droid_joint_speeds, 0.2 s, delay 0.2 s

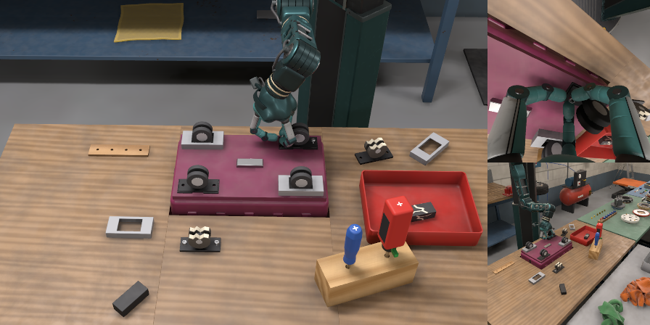R joints -53 6 98 -33 -102 -96, 307 244 63, -11 9 -99, -78 60 14, 11, tips 0 -13 135, 12 7 136, -12 7 136. Torso joints 838. Base. Camera 1012 1067 1096, -41 -57 -72, -80 59 -1

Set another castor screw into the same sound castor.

[-0.14, 0.01, -0.05, -0.18, -0.03, 0.10, 0.94, 0.000, 0.000, 0.000, 0.000, 0.000, 0.000, 0.000, 0.000, 0.000, 0.000, 0.000, 0.000, 0.00]
